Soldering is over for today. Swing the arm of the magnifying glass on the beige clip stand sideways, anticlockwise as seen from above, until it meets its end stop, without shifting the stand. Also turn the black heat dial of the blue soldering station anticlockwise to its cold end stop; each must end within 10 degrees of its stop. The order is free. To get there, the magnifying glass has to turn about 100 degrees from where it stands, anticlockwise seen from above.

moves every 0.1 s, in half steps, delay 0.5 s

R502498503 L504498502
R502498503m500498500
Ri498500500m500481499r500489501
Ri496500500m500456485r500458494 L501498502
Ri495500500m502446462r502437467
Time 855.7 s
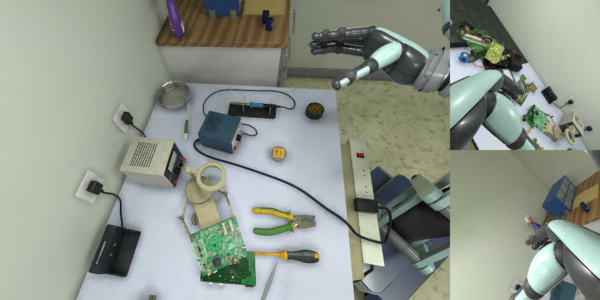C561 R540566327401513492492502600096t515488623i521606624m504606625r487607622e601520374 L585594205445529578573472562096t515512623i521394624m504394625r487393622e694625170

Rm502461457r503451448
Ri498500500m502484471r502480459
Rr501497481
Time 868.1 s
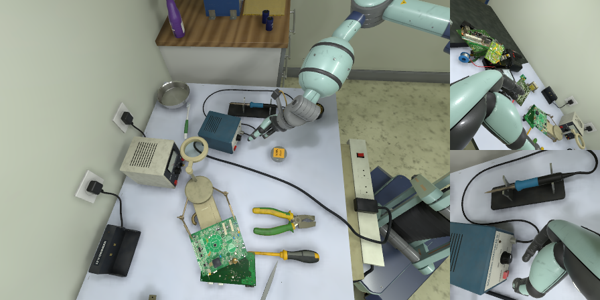C561 R509663352420552472522570568018t515524624i515570625m506544575r490541566e592586402 L585594205445529578573472562096t515512623i521394624m504394625r487393622e694625170

R492508506
R481516508
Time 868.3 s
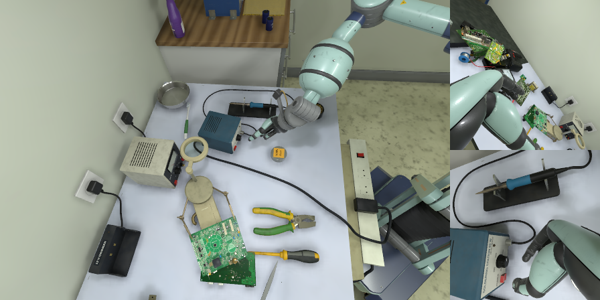C561 R510665353418551473524573564018t515524624i515570625m506544575r490541566e593586402 L585594205445529578573472562096t515512623i521394624m504394625r487393622e694625170

R474520511
R470518514
R474514511
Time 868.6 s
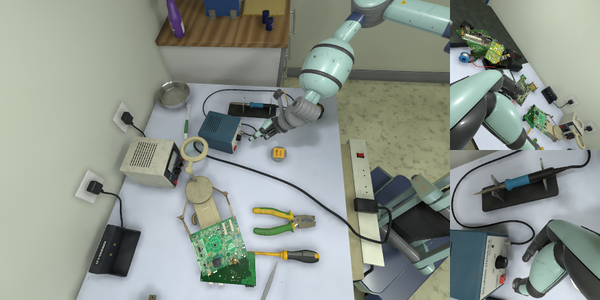C561 R510665353418551474525573564018t515524624i515570625m506544575r490541566e593586403 L585594205445529578573472562096t515512623i521394624m504394625r487393622e694625170

R478510511
R483506510498500501500
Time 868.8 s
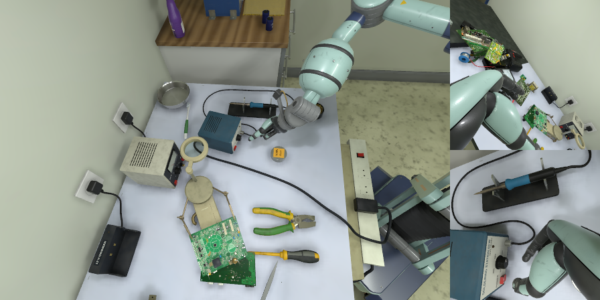C561 R508666353418551473524573564018t515524624i515570625m506544575r490541566e592587402 L585594205445529578573472562096t515512623i521394624m504394625r487393622e694625170

R484504509497500502500t500501500i500498500
R491502504498500501500t500504500i500495500
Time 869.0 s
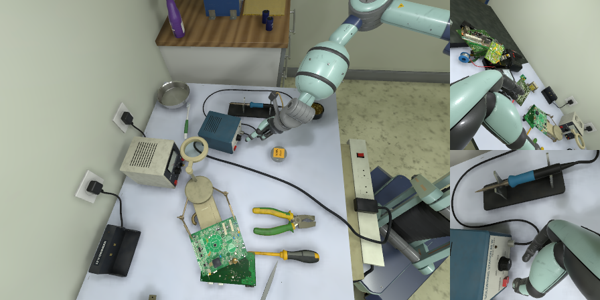C561 R506668354418551473525573564018t515524624i515570625m506544575r490541566e591588401 L585594205445529578573472562096t515512623i521394624m504394625r487393622e694625170

R498500504502500499500i500495500
Rt500504500i500495500
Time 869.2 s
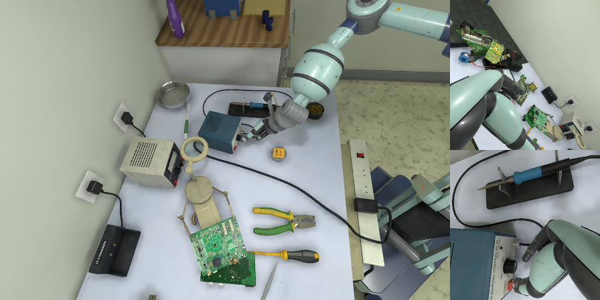C561 R503670355418551473525573564018t515524624i515570625m506544575r490541566e590589400 L585594205445529578573472562096t515512623i521394624m504394625r487393622e694625170

Rt500503500i500496500
Rt500503500i500497500
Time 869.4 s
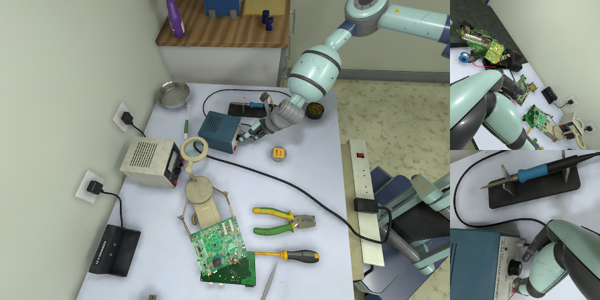C561 R500671356418551473524573564018t515524624i515570625m506544575r490541566e589590399 L585594205445529578573472562096t515512623i521394624m504394625r487393622e694625170

R501498502t500504500i500499499
Rt500502499i501495498m500500499r500500499
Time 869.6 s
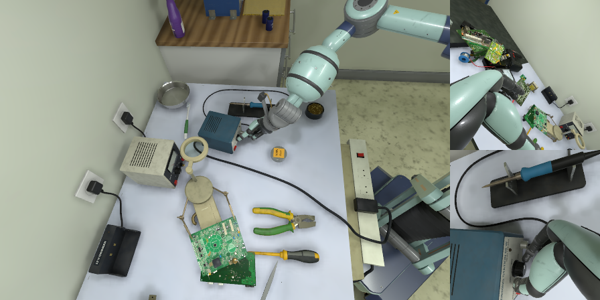C561 R499671357418550473524574563016t515525624i515568626m506544575r490541566e589590399 L585594205445529578573472562096t515512623i521394624m504394625r487393622e694625170

Rt500504499i501493498m500500497r500500497
R501498502504500499500
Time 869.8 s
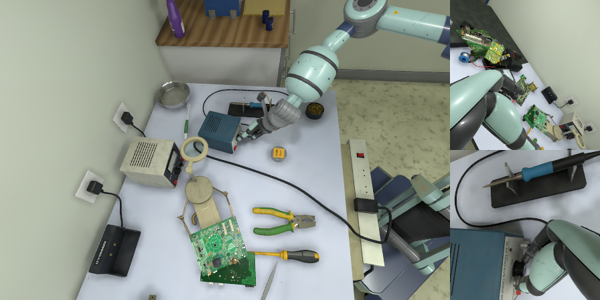C561 R499671357418551473524573564010t515528624i515564626m506544575r490541566e589590399 L585594205445529578573472562096t515512623i521394624m504394625r487393622e694625170

R502494499526500491500m500500497r500500497e465522461
R499492496549500482500t501505499m500500497r500500497
R496492491570500474500t501506499i501494499m500500497
R495492489586500468500t501507498i501491498m500500497r500500497
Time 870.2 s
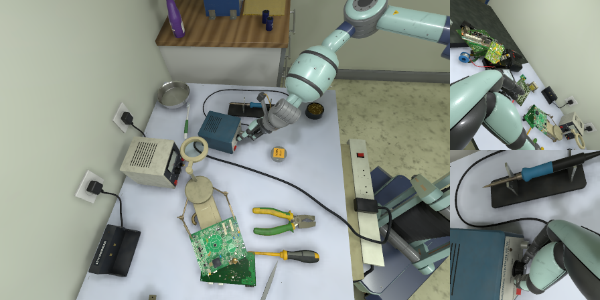C561 R499671357418551473524573564009t515529624i515564625m506544574r490541566e589590399 L585594205445529578573472562096t515512623i521394624m504394625r487393622e694625170

R494494487592500467500t501508498m500500497
R495496486592500467500t502509498i502489497m500500497r500501497
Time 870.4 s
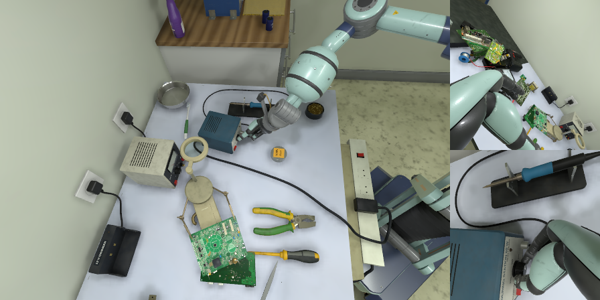C561 R499671357419553475525570566009t515529624i515562625m506544572r490541564e587591397 L585594205445529578573472562096t515512623i521394624m504394625r487393622e694625170

R496496488575500474500t502509497i502488496m500500497e451540363
R497496492553500482500m500500497r500501498e465520385
